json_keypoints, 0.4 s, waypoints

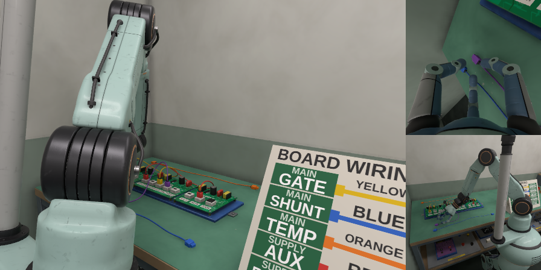R 253 492 48, -4 76 -64, 3 -64 -77, 33, tips 0 -24 147, 21 12 146, -21 12 146. Base. Camera -265 -402 401, 77 61 -19, 63 -78 1
{"arm": {"points": [257.4, 400.7, 124.9, 252.2, 509.4, 67.8, 253.6, 475.6, 27.6], "thumb": [0.0, -24.0, 146.6], "index": [21.3, 12.0, 146.4], "middle": [-21.3, 11.8, 146.5]}, "base": [0.0, 0.0, 0.000]}

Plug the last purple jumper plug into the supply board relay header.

{"arm": {"points": [256.2, 428.3, 95.1, 251.3, 537.4, 38.9, 252.8, 504.2, -1.4], "thumb": [0.0, -24.1, 146.6], "index": [20.8, 11.3, 146.0], "middle": [-20.9, 11.9, 146.0]}}
